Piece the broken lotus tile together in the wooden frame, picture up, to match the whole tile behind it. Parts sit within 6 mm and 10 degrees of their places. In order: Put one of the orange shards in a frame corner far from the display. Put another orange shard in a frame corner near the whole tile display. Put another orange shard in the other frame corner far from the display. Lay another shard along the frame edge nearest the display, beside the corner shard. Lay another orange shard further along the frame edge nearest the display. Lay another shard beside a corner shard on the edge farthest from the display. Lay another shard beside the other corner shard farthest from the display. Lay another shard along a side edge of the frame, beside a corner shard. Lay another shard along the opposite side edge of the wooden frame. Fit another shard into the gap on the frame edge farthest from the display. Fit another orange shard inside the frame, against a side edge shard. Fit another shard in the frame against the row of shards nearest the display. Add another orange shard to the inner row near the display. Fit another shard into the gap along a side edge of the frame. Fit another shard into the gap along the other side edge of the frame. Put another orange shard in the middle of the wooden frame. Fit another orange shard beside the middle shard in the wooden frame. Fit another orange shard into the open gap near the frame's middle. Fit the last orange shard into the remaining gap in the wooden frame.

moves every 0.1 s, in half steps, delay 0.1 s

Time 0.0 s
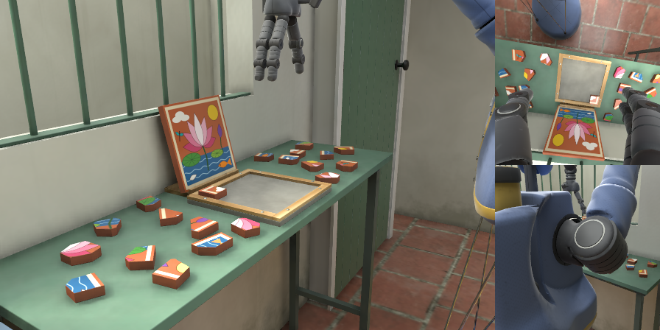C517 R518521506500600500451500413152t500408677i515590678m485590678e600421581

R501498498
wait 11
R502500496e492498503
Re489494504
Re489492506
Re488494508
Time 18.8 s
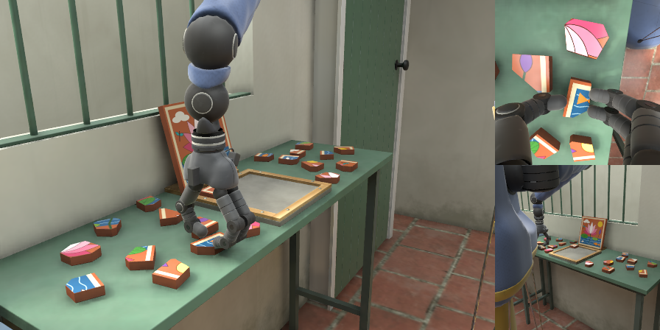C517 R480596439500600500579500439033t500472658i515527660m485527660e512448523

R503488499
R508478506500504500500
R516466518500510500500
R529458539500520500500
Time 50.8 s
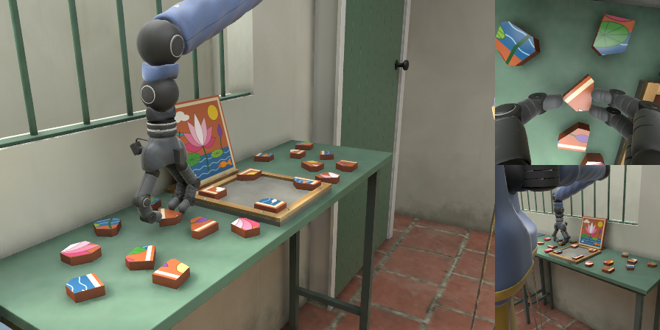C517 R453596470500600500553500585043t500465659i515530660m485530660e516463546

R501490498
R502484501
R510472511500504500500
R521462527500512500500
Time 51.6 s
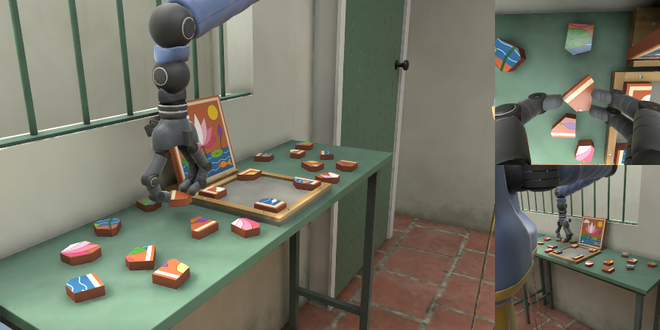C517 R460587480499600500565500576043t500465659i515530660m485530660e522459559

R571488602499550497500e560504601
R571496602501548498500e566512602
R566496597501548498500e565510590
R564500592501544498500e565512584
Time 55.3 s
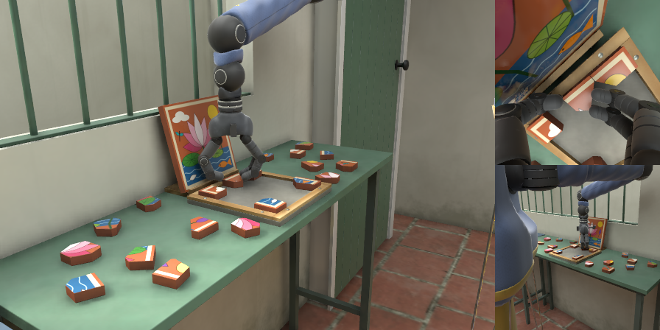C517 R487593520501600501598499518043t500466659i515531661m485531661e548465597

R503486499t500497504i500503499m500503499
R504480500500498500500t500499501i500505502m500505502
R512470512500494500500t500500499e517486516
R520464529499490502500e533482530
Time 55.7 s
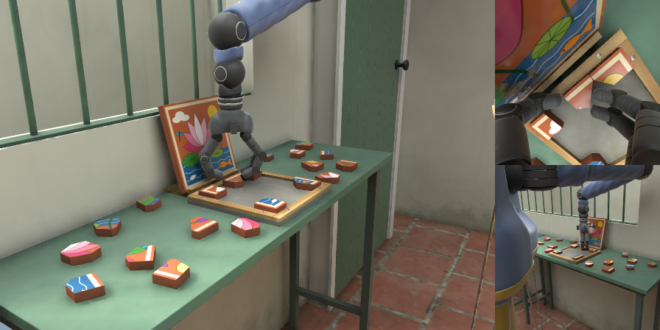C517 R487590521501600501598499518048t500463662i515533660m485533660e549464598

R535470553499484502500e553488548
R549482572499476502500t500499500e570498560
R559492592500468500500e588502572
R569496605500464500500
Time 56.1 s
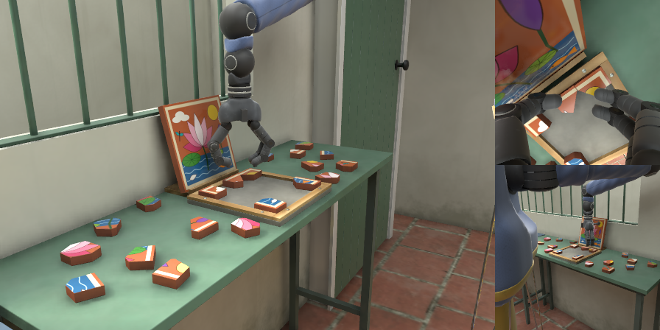C517 R494585531499600500596501529050t500463661i515536662m485536662e560461607

R571496611500464500500
R573498611501462498500
R573496611501462498500
R572498609503462499500
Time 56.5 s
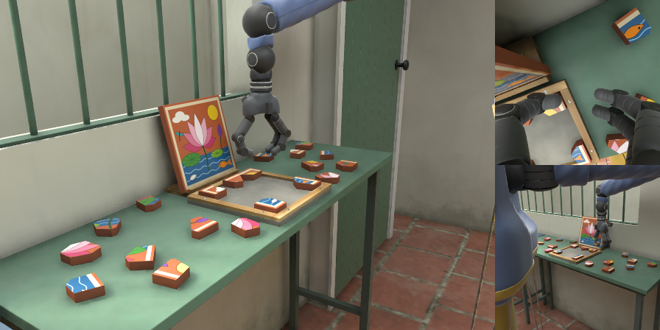C517 R508585554500600499584501554051t500463661i515536662m485536662e583463623

R572498609502462501500
R571498611502462501500
R568502607503464499500
R563510598503466499500
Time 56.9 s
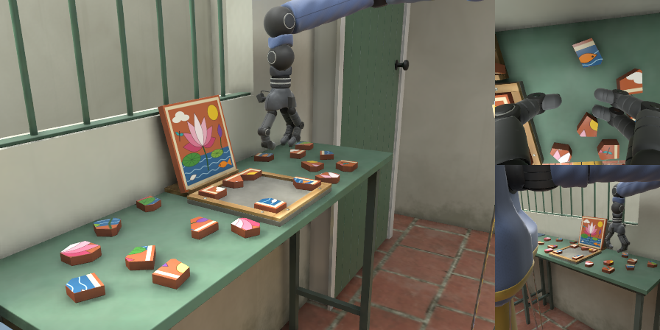C517 R523585577500600499566501575051t500463661i515536662m485536662e610468634

R555516582503472499500
R545516566502478501500
R530512542502486501500
R516506523501492498500
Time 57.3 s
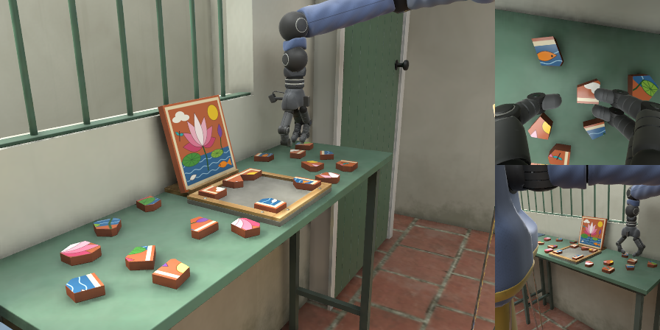C517 R534588594500600499550501586051t500463661i515536662m485536662e629472638

R506500507
R502498501
R503496499502500501500
hold
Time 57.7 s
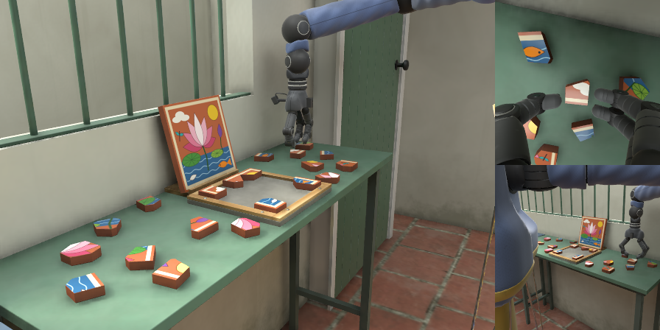C517 R537590599501600499546500589051t500463661i515536662m485536662e631472638

hold
hold
hold
R501512494
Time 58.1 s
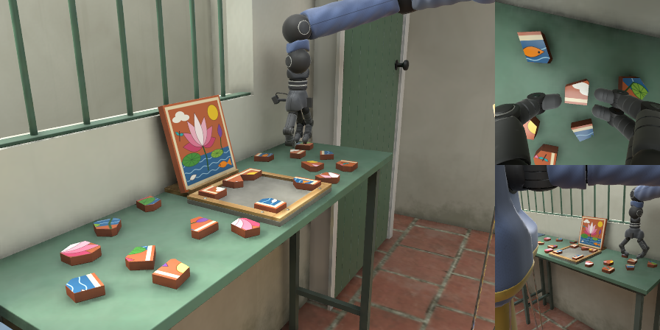C517 R537589599500600500546500589051t500463661i515536662m485536662e632472638

R501526494499500502500
R502528495
R503522497
R503510497
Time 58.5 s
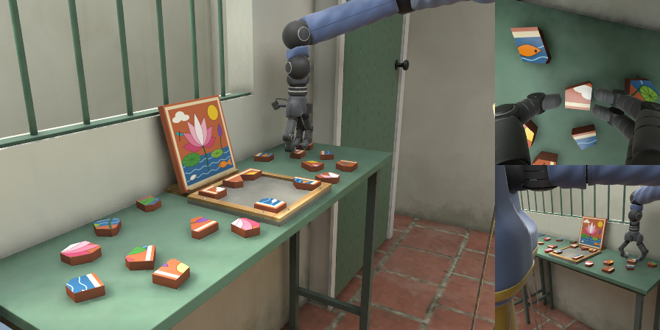C517 R537594598500600500546500589051t500463661i515536662m485536662e630472638

R503502499
hold
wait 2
Rt500505498i500495498m500495498
hold
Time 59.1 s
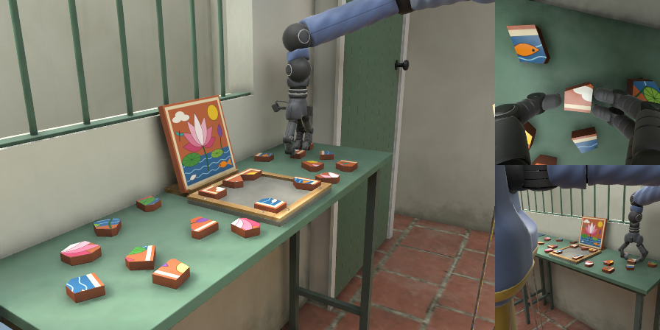C517 R537596598500600500546500589051t500463661i515536662m485536662e630472638

hold
Ri500495499m500495499
Rt500503500i500495500m500495500
Rt500504499i500499499m500499499
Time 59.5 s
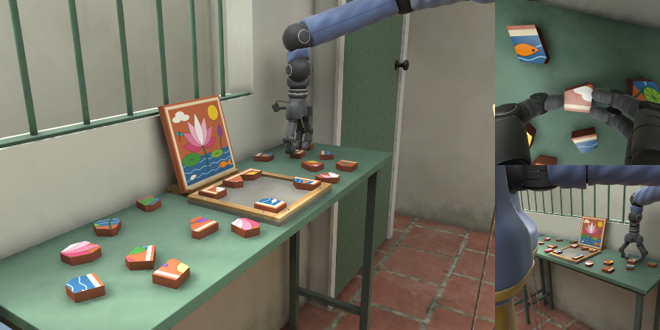C517 R537596598500600500546500589041t500467659i515531660m485531660e630472638

Rt500506498i500499499m500499499
Rt500507498
Ri500497499m500497499
Rt500506498i500496499m500496499
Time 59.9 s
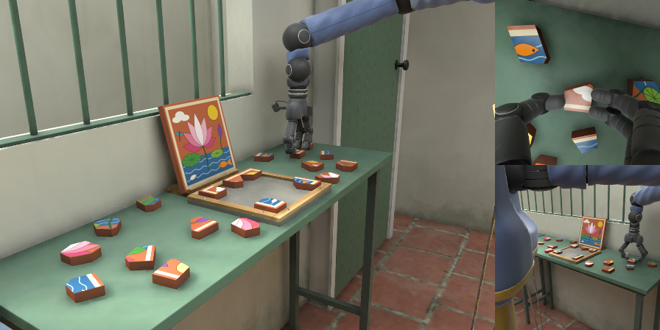C517 R537596598500600500546500589038t500469659i515530660m485530660e630472638

R503496499i500495498
R503494499t500507497m500495498
R501490498
R502486496
R500478491502506501500t500508497i500494498m500494498
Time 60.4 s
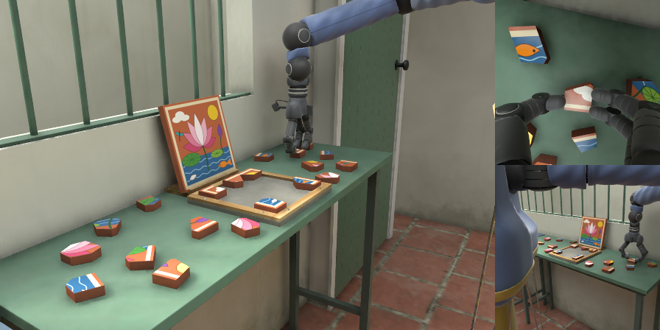C517 R537595598500600500546501589038t500470659i515531660m485530660e630472638

R493468482503516499500
R482458466501532498500
R470456449498550499500
R462464437500564500500
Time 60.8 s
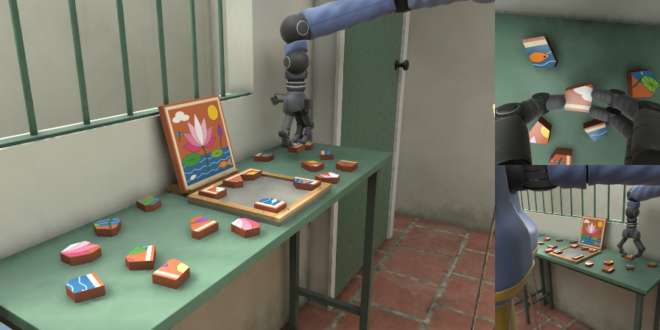C517 R535590595500600501556500583038t500470659i515531660m485530660e628472638

R458474428500574500500
R455482423498578499500
R455490423498580499500
R455496425500580500500
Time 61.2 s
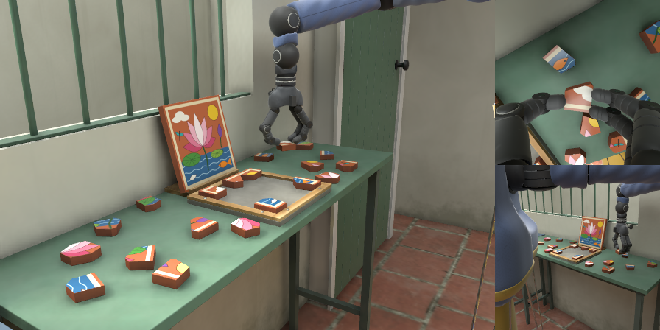C517 R525584579500600500592500538038t500470659i515531660m485530660e613469635

R455498423500580500500
R455496423497580501500
R454496420497582501500
R454496420498582499500
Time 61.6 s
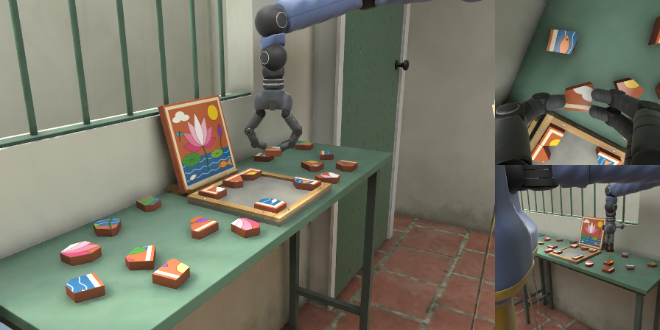C517 R515584563500600500598500481038t500470659i515531660m485530660e596469629

R453496420498582499500
R453496420499584502500
R453494420499586502500
R453496418500586500500
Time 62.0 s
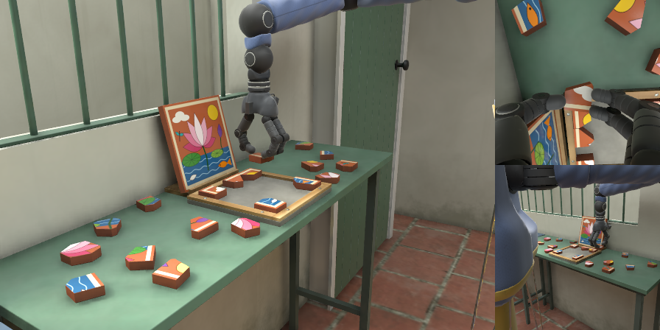C517 R504584547500600500570500428038t500470659i515531660m485530660e579470621

R452496417498586499500
R451496414498588499500
R452496417499588502500
R452496417499586502500
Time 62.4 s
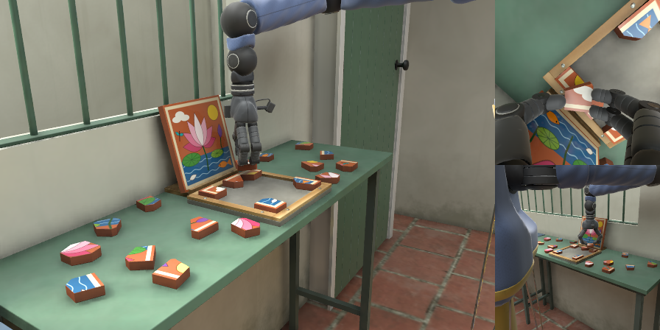C517 R495584532501600500522500403038t500470659i515531660m485530660e562472610

R454496422500580500500
R462500433498570499500
R469502447499556502500
R482504466499538502500
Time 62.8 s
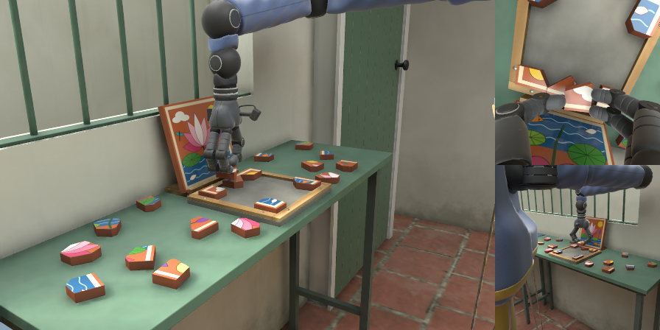C517 R484585515501600500460500408038t500470659i515531660m485530660e549475598

R491502481499520502500
R498500490499508502500
Re483414484
Re484414486
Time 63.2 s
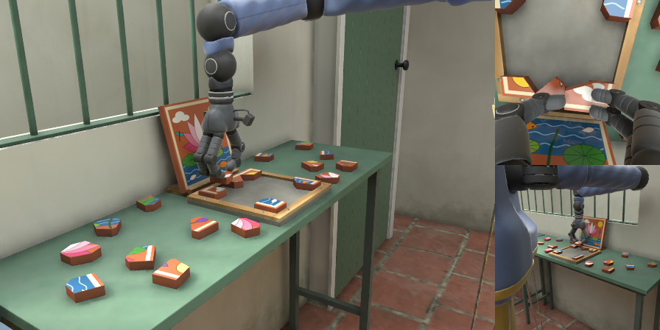C517 R482586511500600500448500414038t500470659i515531660m485530660e546477594

R501496498500500500500
Re483414484
R503496499
Re485412485
Rt500509496e485412485
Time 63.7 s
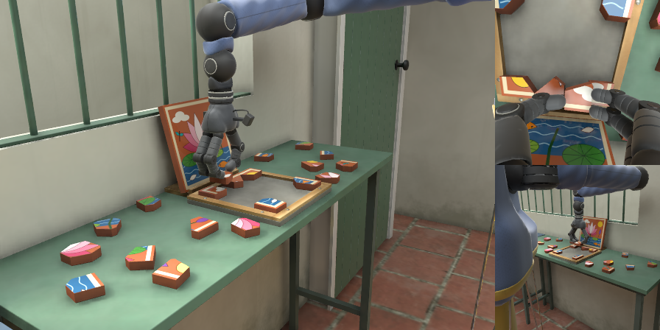C517 R482586511500600499448500414038t500470659i515531660m485530660e545477594

Re483412484
Re483412484
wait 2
R503500499503502499500
R503504499
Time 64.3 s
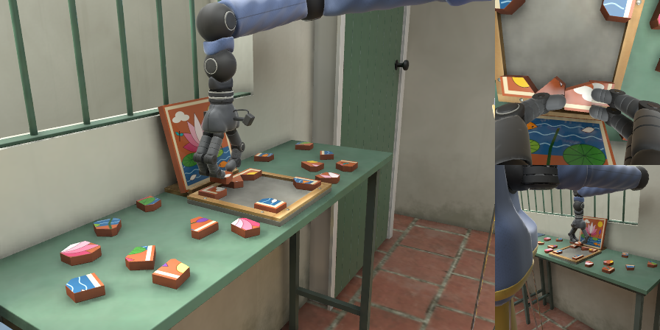C517 R482586511500600500448500415038t500470659i515531660m485531660e546477594

R503506499505500498500e490496489
R503506499505500498500e485488485
R503504497e488486488
R503504497e495488496
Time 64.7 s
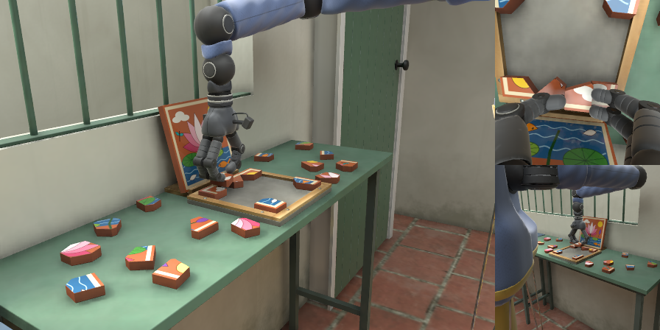C517 R482588512501600502448503415038t500470659i515531660m485531660e543476592

R503504499e495486496
R503502499e495488496
R503504499e495490496
R503506499e494490495
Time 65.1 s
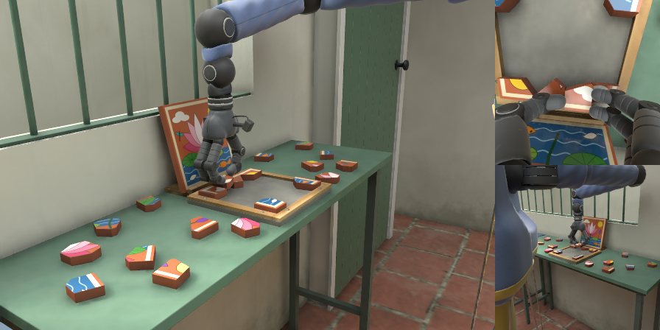C517 R482589511502600503447503415038t500470659i515531660m485531660e542473591

R501506498e494488495
R503504499
R501502498
R501502498
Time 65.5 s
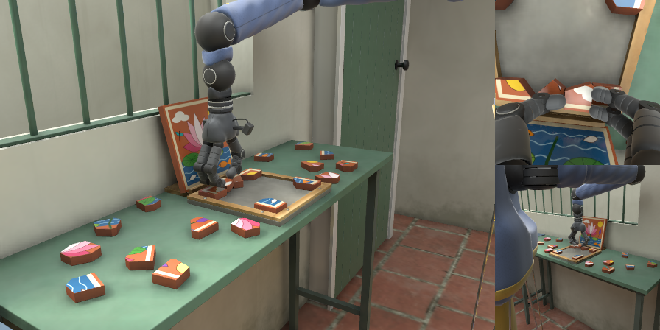C517 R482591512502600503447503415038t500470659i515531660m485531660e542470590

Re491480490
R501496498
Re493480492
Re494484493
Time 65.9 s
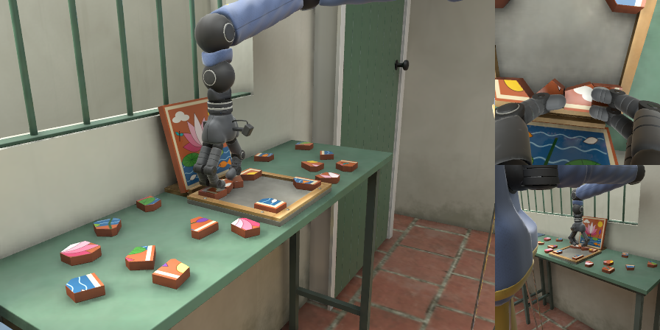C517 R482592511502600503447503415038t500470659i515531660m485531660e541470590

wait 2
Rt500507496i500495498m500495498
Rt500503499i500498500m500498500
Rt500499500i500501500m500501500
R500492496t500498500i500502500m500502500
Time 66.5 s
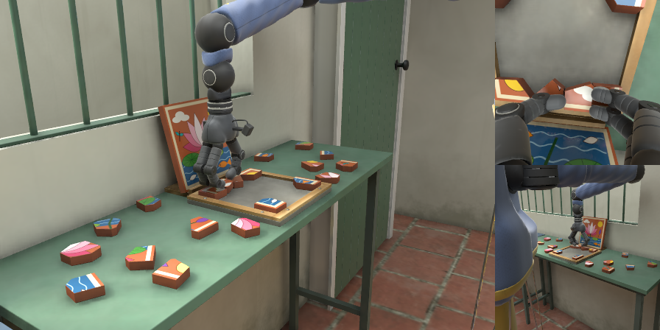C517 R482592511502600503447503415038t500470659i515531660m485531660e541468589

R496478485499496502500t500496500i500504500m500504500
R488464468497492501500t500494500e486464483
R478464442497484501500e466450454
R466472419497478503500e455464438
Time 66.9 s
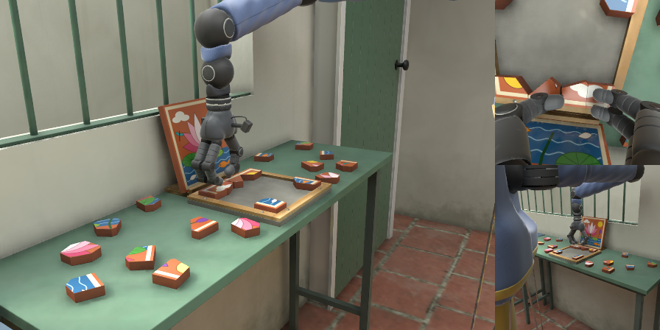C517 R480588509501600502450502414045t500467659i515534661m485534661e540465588

R459486401499472502500e447490424
R449492388500470500500e438496404
R449496379500468500500e435502390
R447494378499466502500e441502388
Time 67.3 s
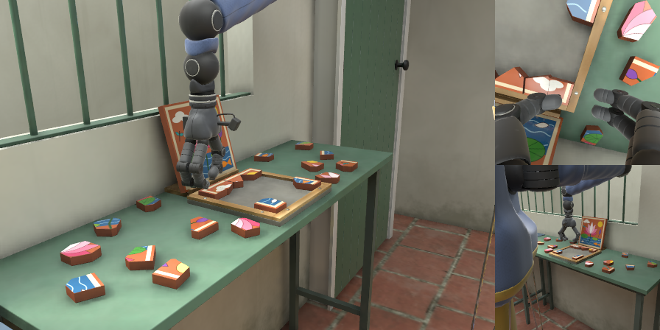C517 R473585492500600501464500407048t500464659i515535661m485535661e528460571

R449496379499466502500e447504389
R449494379499466502500e451500379
R449498379499466502500e456504377
R448496380499468502500e462508374
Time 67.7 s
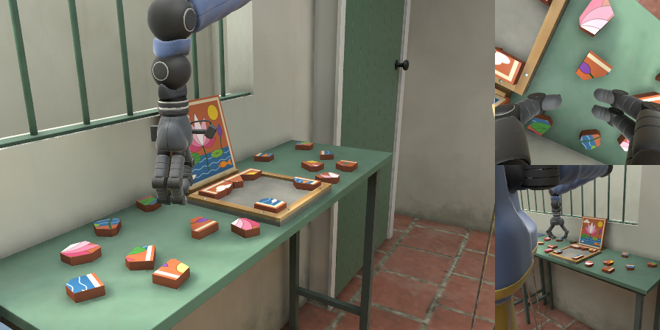C517 R459585464500600500491500400048t500464659i515535661m485535661e517459546

R448496380499468502500e468504370
R450498381501466503500
R450494381501466503500
R450498381499468502500
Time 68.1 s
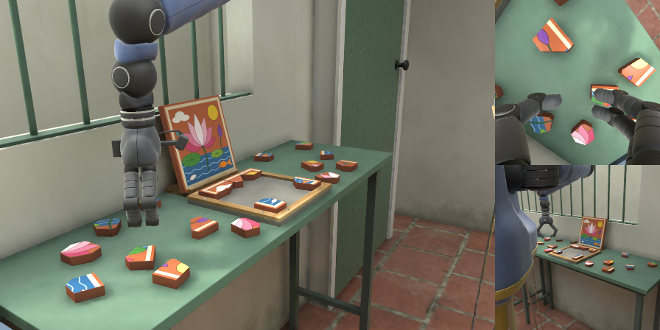C517 R448585439501600500515500401048t500464659i515535661m485535661e510459519

R451504384499468502500
R454510392501470503500
R462514409501474503500
R468516429498480504500
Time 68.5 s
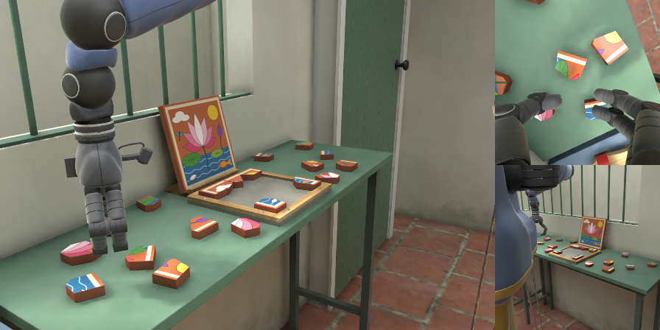C517 R437586415501600500538500407048t500464659i515535661m485535661e508462489

R480512456498488504500
R491508476501494503500
R498502490
hold
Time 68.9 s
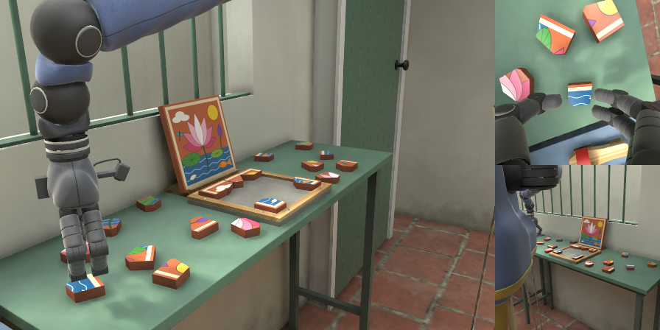C517 R432589404500600500547500412048t500464659i515535661m485535661e510467473

R502498501499500502500
hold
hold
hold
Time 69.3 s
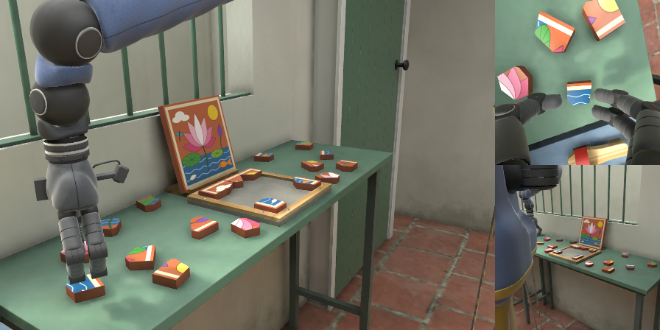C517 R432589404500600500548500412048t500464659i515535661m485535661e510467473

R503512497
R502526495501498498500
R504530495
R503524497
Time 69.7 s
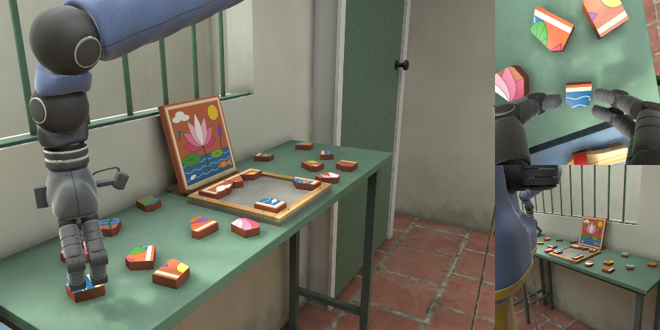C517 R432593403501600500549500413048t500464659i515535661m485535661e510469472

R502512501
hold
hold
R504498500
hold
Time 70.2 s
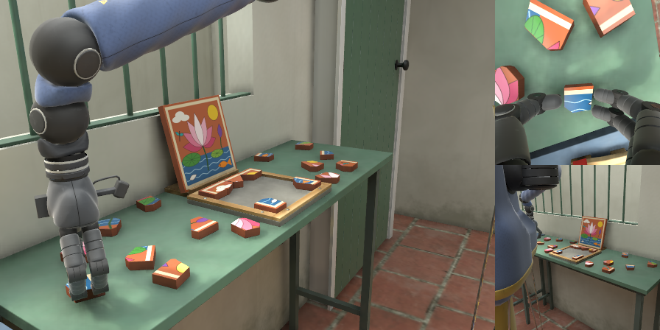C517 R432595403500600500549500413048t500464659i515535661m485535661e511472470

hold
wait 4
R504496500
hold
hold
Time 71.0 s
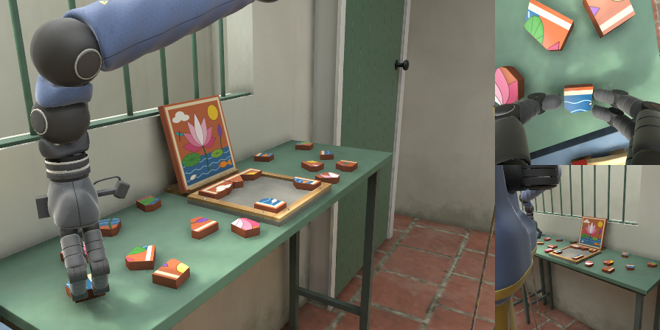C517 R432596403500600500549500413048t500464659i515535661m485535661e511471471

hold
Rt500505500i500495500m500495500
hold
hold
Rt500505500i500495500m500495500
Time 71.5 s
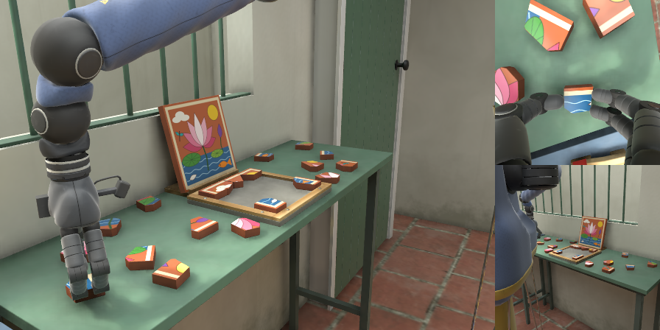C517 R432596404500600500549500413040t500468659i515531660m485531661e511471471

Rt500503499i500498499m500498499
Rt500505497i500496498m500496498
Rt500508496i500494497m500494497
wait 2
Ri500493497
R503496499
R503494499
R503490499
R503488499499500502500
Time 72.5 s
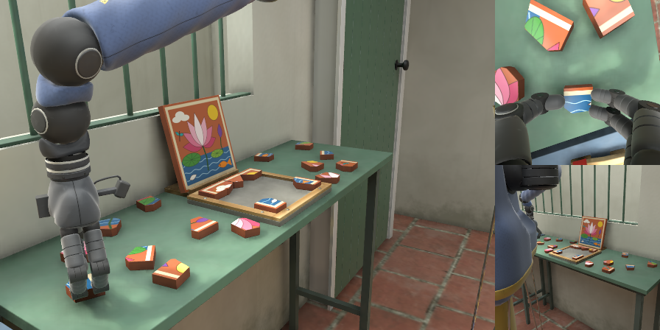C517 R432595403500600500549500413039t500469659i515530660m485530660e511471471

R508480506499502502500
R520468518500508500500
R537458534500514500500
R554456550500522500500
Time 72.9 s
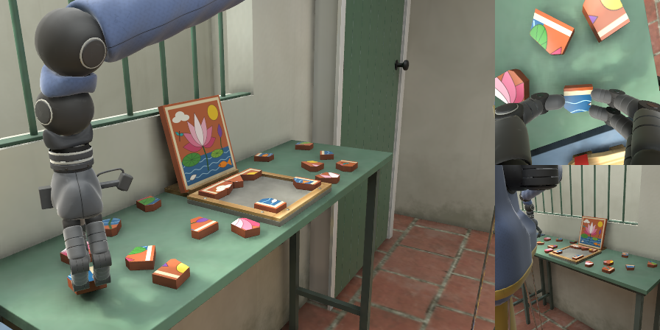C517 R433592405500600500546500411039t500469659i515530660m485530660e510468476

R572462569500528500500
R586472582499534497500e498482633
R594484588499538497500
R597492592499540497500e511480623
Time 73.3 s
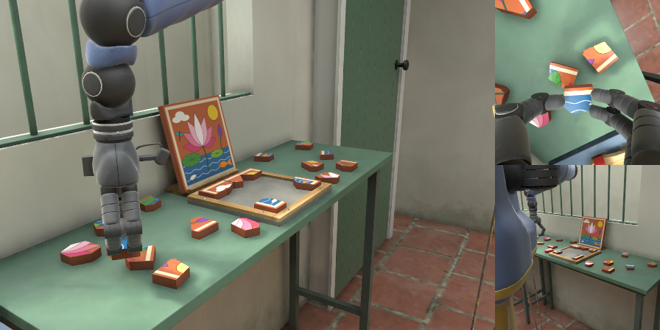C517 R447585419499600500529500404039t500469659i515530660m485530660e508462502

R597498592499540497500e517478615
R597498592500540496500e521490615
R597500592502540496500e525508612
R594498593502540496500e529512612
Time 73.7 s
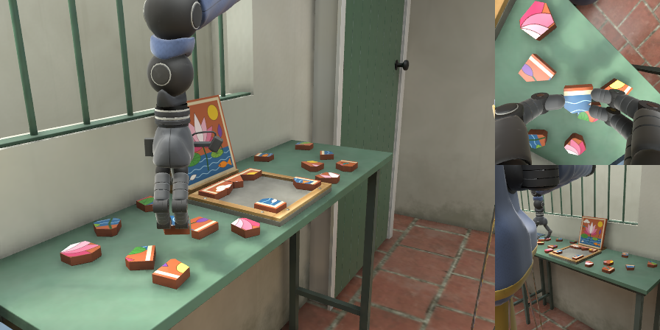C517 R467584438498600500500500400039t500469659i515530660m485530660e512457529

R596500593500540496500e534512610
R596500593499540497500e541512610
R598500594501540498500e545512610
R597498592501540498500e549512605
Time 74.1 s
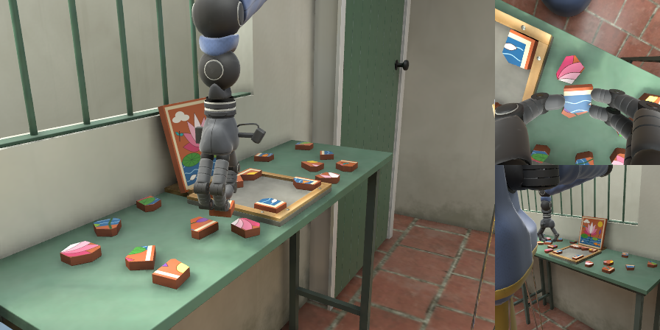C517 R486584458499600500471499404039t500469659i515530660m485530660e519459553

R596498589502540496500e551510597
R592500587502538496500e555512597
R579500577501532498500e553512583
R566504562501526498500e546512569
